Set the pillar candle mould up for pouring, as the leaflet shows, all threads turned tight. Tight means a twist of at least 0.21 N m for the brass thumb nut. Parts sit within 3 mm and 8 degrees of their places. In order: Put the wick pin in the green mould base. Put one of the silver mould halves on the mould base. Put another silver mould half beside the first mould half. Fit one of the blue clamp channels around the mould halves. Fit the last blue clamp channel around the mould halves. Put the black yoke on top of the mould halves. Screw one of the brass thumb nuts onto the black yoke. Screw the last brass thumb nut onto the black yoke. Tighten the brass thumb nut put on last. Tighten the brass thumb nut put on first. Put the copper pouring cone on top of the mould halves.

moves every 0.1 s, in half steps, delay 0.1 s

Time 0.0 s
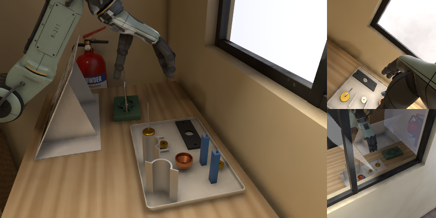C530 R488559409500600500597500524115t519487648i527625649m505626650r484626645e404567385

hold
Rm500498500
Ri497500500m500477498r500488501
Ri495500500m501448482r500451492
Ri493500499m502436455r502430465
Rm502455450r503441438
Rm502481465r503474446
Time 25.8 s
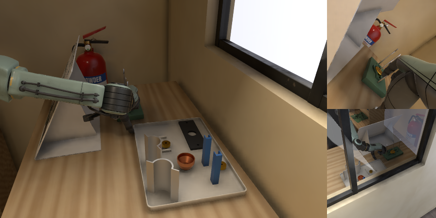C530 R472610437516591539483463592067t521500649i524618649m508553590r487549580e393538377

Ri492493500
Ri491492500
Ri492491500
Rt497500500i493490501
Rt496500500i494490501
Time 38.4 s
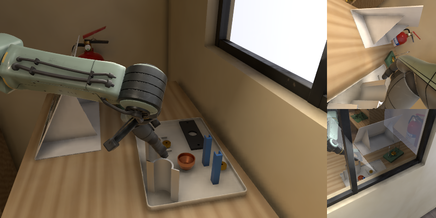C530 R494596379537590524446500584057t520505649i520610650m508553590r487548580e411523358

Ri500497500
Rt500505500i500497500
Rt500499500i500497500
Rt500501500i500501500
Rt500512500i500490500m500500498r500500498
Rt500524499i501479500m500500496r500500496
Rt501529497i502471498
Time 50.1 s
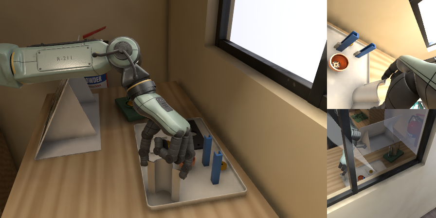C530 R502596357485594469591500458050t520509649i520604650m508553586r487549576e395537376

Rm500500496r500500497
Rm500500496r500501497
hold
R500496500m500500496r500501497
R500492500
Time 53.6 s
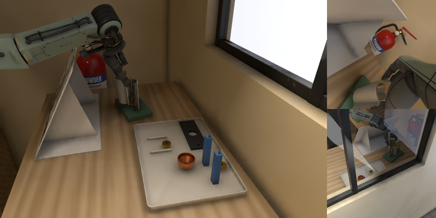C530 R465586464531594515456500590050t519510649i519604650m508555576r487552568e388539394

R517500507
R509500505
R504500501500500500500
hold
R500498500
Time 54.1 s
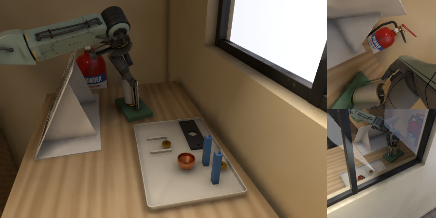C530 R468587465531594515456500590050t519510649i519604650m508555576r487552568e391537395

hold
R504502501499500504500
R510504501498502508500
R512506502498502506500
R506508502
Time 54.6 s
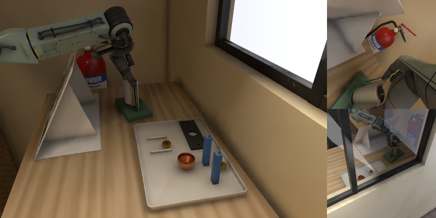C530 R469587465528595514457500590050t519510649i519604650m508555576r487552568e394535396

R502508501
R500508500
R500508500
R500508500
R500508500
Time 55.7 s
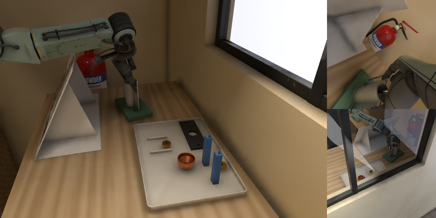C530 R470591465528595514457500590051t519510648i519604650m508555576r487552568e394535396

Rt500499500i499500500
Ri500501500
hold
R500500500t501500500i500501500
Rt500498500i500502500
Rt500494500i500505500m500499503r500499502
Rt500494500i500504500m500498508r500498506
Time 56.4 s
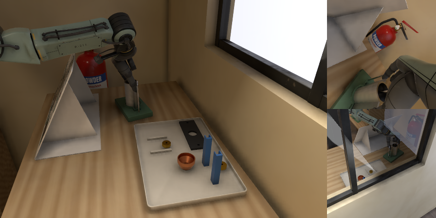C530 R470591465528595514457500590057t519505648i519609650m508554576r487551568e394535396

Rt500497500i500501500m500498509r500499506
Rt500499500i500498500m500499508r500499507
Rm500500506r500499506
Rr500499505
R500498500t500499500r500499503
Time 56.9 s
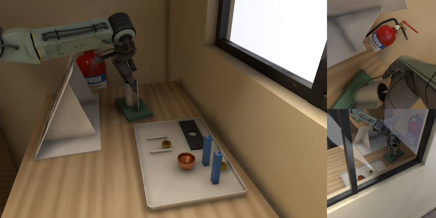C530 R470591465528595514457500590058t519504649i519609650m508552589r487549578e394535396

Rm500500501
R498492499
R495482496
R491472495
R489464495t500501500
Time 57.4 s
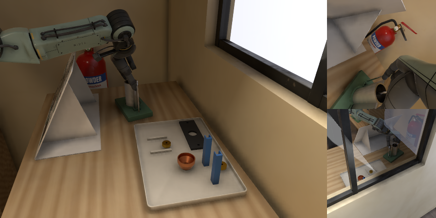C530 R469587465528595514457500590058t519503649i519609650m508552589r487548580e393536396

R492474498
R498492499
R500500500499500502500
hold
R501498498t500501500i500498500
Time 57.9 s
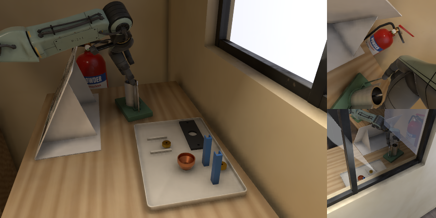C530 R468584465527595514457499590058t519504649i519609650m508552589r487548580e392536395

R494486479500512500500t500505500i500494500
R487468454501526498500t500508500i500491500
R483460440501532498500t500510500i500490500
R496460430501538498500t500511500i500490500
R517468417498548499500t500511500i500489500
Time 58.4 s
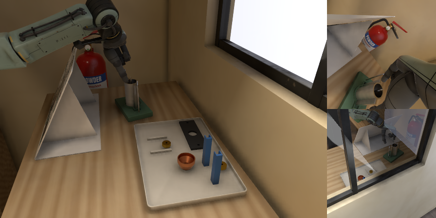C530 R466576452531595507479499598041t520515649i519597650m508552589r487548580e382543388

R539478407498554499500t500510500i500489500
R557488409499552498500t500509500i501489500
R569494410499552498500t500509500i501490500
R576498408499554498500t500508500i500496500
R582502410499554498500t500503500i500497500
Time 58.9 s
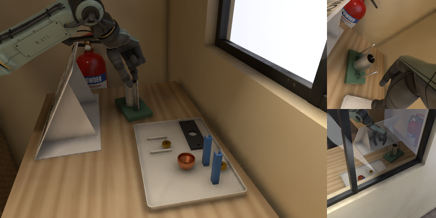C530 R481573426531595491530500595019t519529649i520582650m508552589r487548580e380545381

R587506414497554495500t500499500i500499500
R592510419497556495500t501505499i501493499m500500499r500500499
R596516425497556497500t500501500i500499500m500501500r500500501
R601520430495554496500t500504499i500497499r500501500
R600522434495552496500t500509498i501492498m500500497r500501497
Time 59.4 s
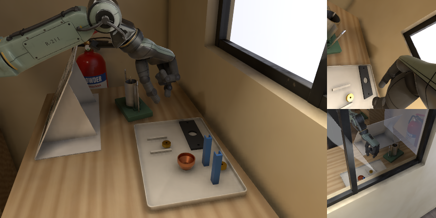C530 R506576403523594475574501568014t520532648i521579650m508553589r487548580e391539380

R594520439497548497500t500499500i500501500m500500501r500500499
R585518449497544495500t500497501i499504501r500499501
R574520456497540495500
R557526465497534497500
R543532476497530497500
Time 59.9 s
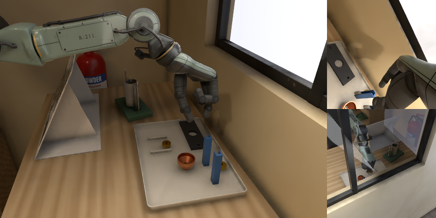C530 R527583388511593466595501533015t520532649i520580650m508553590r487548580e409526381

R535534481497528495500
R520526489497518497500
R507520498
R501512502
hold
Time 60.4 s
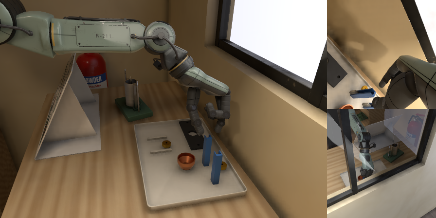C530 R532590386507593463598501519015t520532649i520580650m508553590r487548580e415519383

R498500499501500498500
hold
hold
R502506501
R502516501500502500500
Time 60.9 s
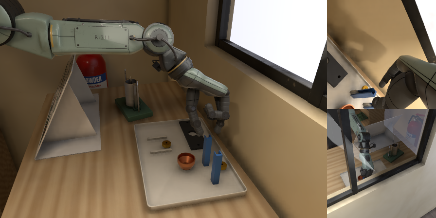C530 R532590385507593463598500519015t520532649i520580650m508553590r487548580e415520383

R500524500
R500530500
R500524500
R500512500
R500506500
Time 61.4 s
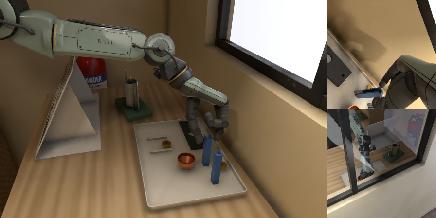C530 R532596385507593463598500518015t520532649i520580650m508553590r487548580e417517384

hold
hold
Rt500502500
Rt500506500i501496500
hold
Rt500505500i500496500
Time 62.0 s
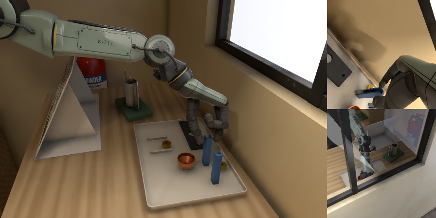C530 R532597385507593463598500518009t520537649i521577650m508553590r487548580e418517384

Rt500504500i500496500
Rt500504500
Rt500504500i501496500
Rt499504500i500496500
Rt500502499i500498499
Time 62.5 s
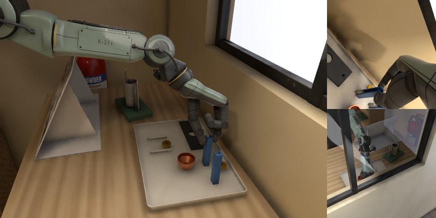C530 R532597385507593463598500518003t520541649i521573650m508553590r487548580e418517384

Rt501506498i501494498m500500497r500501498
Rt502511496i502490496m500499496r500500496
Rt502512496i502489497
Rm500500496r500500496
Rt501511497m500500496r500500497
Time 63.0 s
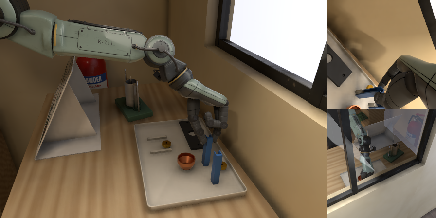C530 R532597385507593463598500518000t520543648i522572650m508552586r487548575e418517384

Rm500500496r500500497
Rm500500496r500501497
hold
Rm500500496r500501497
R498494499
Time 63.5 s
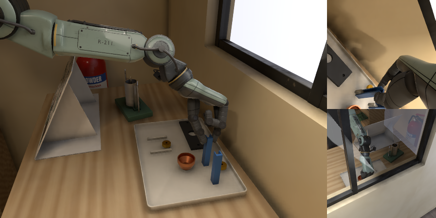C530 R532597385507593463598500518001t520543648i522572650m508553580r487550571e418517384

R498488499m500501497r500501497
R500480500
R502470499
R500466500m500501499r500501499
R499466504
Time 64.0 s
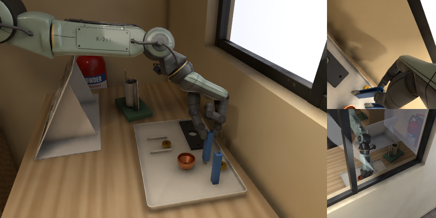C530 R532590385507593463598499518001t520543648i522572650m508554576r487551568e415519383

R495460524500496500500
R492452548500494500500
R487458569499494502500
R485470583499494502500
R482476593500492500500
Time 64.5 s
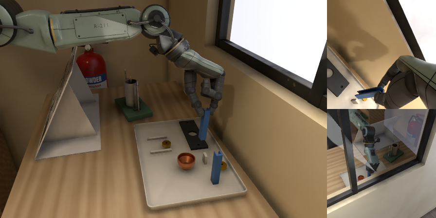C530 R529580400509593464597500523001t520543648i522572650m508554576r487551567e412521389

R478474598500492500500
R470474604499492502500
R461472607500492500500
R441472603500492500500
R425472596500490500500
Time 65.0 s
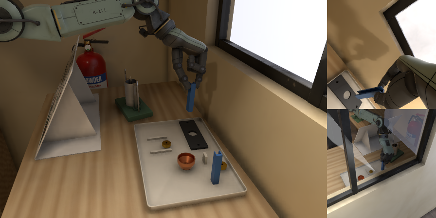C530 R519572429512593464595499531001t520543648i522572650m508554576r487551567e406523401

R421476580499492502500
R421480566499492502500
R419480561499492502500
R414480562499492502500
R417482558499494502500
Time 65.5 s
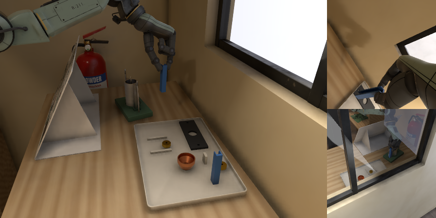C530 R497566449515593465592499539001t520543648i522572650m508554576r487551567e392532407

R422486549499494502500
R422492535499494502500
R425500519499494502500
R447504503
R473506494
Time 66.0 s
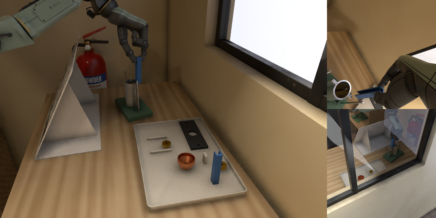C530 R477564457517593466590499544001t520543648i522572650m508554576r487551567e381538407

R492506493t502511497
R501502498
hold
hold
R496500499504502495500
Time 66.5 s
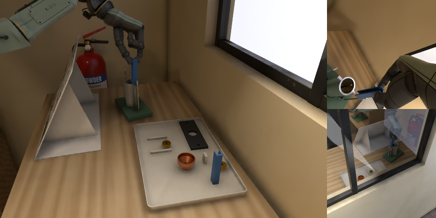C530 R476565457516593466590500544001t520543648i522572650m508554576r487551567e380539406

R497502497507504490500
R497506497
R498508499
R500510500
R500512500
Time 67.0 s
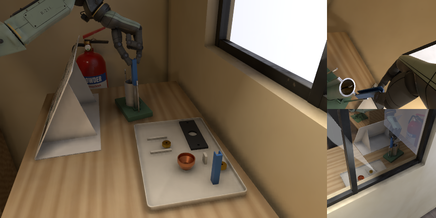C530 R475567457520593469591495542001t520543648i522572650m508554576r487551567e377541404

R500514500
R500516500
R499524502
R499534504499500502500
R499544504
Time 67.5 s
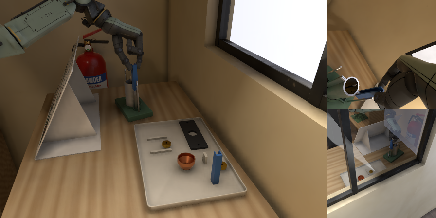C530 R475573457519593468591495542001t520543648i522572650m508554576r487551567e376541404

R499550504499502502500
R498552501
R498548501500500500500
R499542502
R500532500
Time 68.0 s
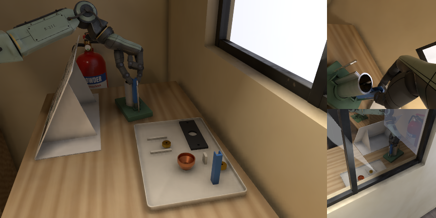C530 R475586458518593467591497541001t520543648i522572650m508554576r487551567e375542403

R500524500
R500520500
R500516500
R500514500
hold
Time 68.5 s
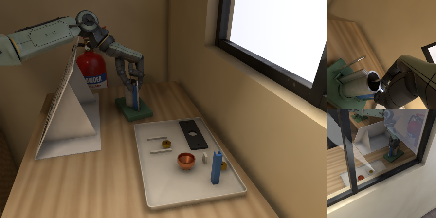C530 R475592458518593468591497541001t520543648i522572650m508554576r487551567e375542403

R500502500
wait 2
Rt501505498i500494498
R501500498t501500500i500499500
Rt500499500i500501500
R500500500
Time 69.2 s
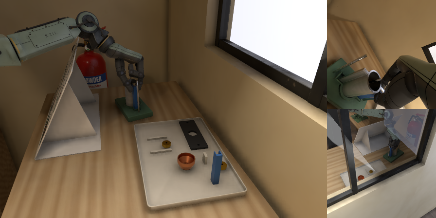C530 R475592458518593468591496541004t520541649i521574650m508554576r487551567e375542403

Rt500499500i500501500
Ri500501500
Rt500495500i499505500m500500501r500500501
Rt500497500i500501500m500500502r500498504
R500492500t500495500i499504500m500497505r500498506
R500482500t500495500i499504500m500499505r500498507
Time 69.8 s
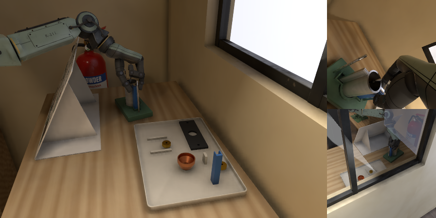C530 R475591458518593468591496541009t520537649i521577650m508553578r487550571e375542403

R500470500i499503500m500499508r500499507
R501464498t500497500m500500506r500499506
R512460481499502502500m500500506
R529460459499504502500m500500503
R545474436498506501500m500500503
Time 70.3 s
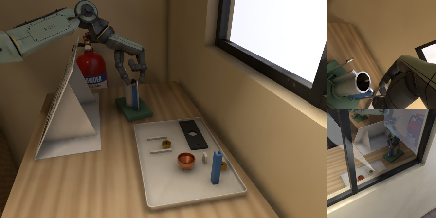C530 R478582453517593467592497540015t520532649i520581650m508552588r487548579e377542402

R556490421498506499500
R564500409500506500500
R570502402500508500500
R571502398500508500500
R571502398500508500500
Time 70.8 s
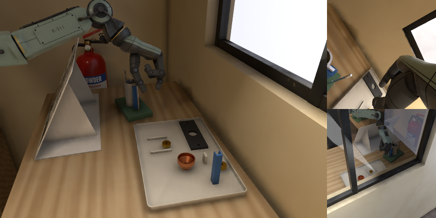C530 R495581428514593466594498534015t520532649i520580650m508552589r487548579e384541394

R571504396500508500500
R571502396498506499500
R569502398498506499500
R571502398500506500500
R571502398500506500500
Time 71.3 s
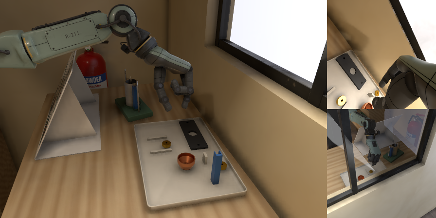C530 R515582399511593465596499528015t520532649i520580650m508552589r487548579e398535386

R571502398500508500500
R567502403498508499500
R562504412499506498500
R551516430501506498500
R538530445
